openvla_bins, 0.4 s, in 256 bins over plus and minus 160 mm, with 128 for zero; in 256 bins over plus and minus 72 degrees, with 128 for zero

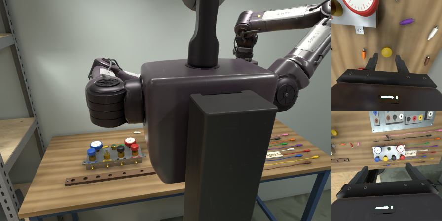R 322 -98 996, -1 91 42, 98 -8 19, 110. L -66 133 1180, -1 91 42, -21 -42 89, 50. Base. Camera 673, 1 -91 -42

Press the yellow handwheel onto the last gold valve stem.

128 128 128 128 128 128 255 127 128 128 128 128 128 117 128 128 128
